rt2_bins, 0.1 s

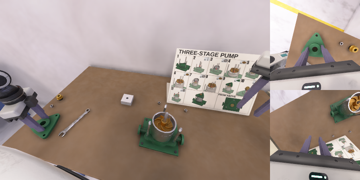R 482 -240 204, 0 0 -100, 42 91 0, 34. L 239 526 31, 0 0 -100, 80 60 0, 53. Base. Head 21 43. Camera 148 30 481, 69 26 -68, 36 -93 0

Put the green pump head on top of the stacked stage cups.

0 128 128 128 128 128 128 187 128 128 132 128 128 128 169 128 128 128 128 128
